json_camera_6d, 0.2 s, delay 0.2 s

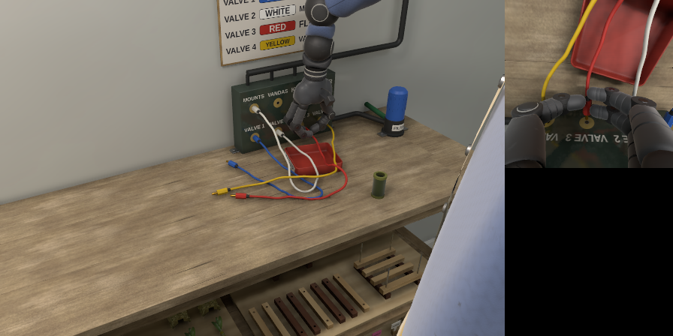R 162 -101 1334, -3 80 60, -90 24 -36, 3, tips 0 -17 160, 15 6 161, -15 12 161. Camera 650, -3 -86 -52
{"arm": {"position": [0.162, -0.101, 1.334], "rotation": [0.431, 0.548, -0.717, -0.902, 0.238, -0.361], "gripper": 0.003, "thumb": [0.000, -0.017, 0.160], "index": [0.015, 0.006, 0.161], "middle": [-0.015, 0.012, 0.161]}}

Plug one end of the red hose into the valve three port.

{"arm": {"position": [0.157, -0.103, 1.341], "rotation": [0.432, 0.542, -0.721, -0.902, 0.242, -0.358], "gripper": 0.000, "thumb": [0.000, -0.008, 0.156], "index": [0.015, -0.001, 0.157], "middle": [-0.015, 0.006, 0.158]}}
